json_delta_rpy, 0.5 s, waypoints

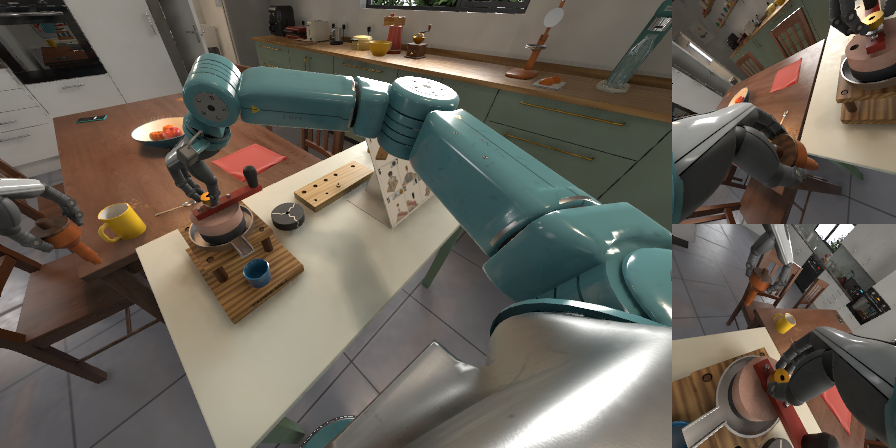R 610 -43 206, 0 0 -100, 82 58 -1, 23, tips 16 28 124, 21 65 125, 4 68 125. L 681 197 193, 0 0 -100, -82 57 0, 46, tips 15 -14 125, 21 -74 125, 4 -75 125. Base. Camera 163 -47 492, 57 -41 -71, -59 -81 0

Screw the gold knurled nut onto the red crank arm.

{"right": {"position": {"x": 3.8, "y": -0.2, "z": -0.1}, "rotation": {"roll": -0.2, "pitch": -0.1, "yaw": -59.3}, "grip": 0.08, "thumb": {"thumb_x": -1.0, "thumb_y": 8.8, "thumb_z": -1.9}, "index": {"index_x": 0.1, "index_y": -4.9, "index_z": -0.8}, "middle": {"middle_x": 0.0, "middle_y": -4.0, "middle_z": -0.5}}, "left": {"position": {"x": 0.1, "y": -0.1, "z": 0.3}, "grip": 0.32, "thumb": {"thumb_x": 1.4, "thumb_y": -28.0, "thumb_z": -6.0}, "index": {"index_x": -1.2, "index_y": 17.0, "index_z": -4.0}, "middle": {"middle_x": 0.0, "middle_y": 9.2, "middle_z": -2.2}}}
